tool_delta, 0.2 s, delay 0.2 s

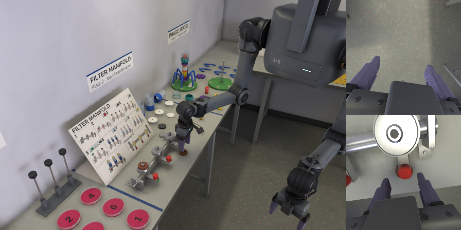R 55 846 986, -1 100 0, 45 1 89, 57. L 411 843 564, 0 100 0, -65 0 76, 94. Base. Camera 904, 0 56 83, 100 0 0

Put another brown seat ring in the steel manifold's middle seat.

R504503505499499500500 L500500500 B500500500
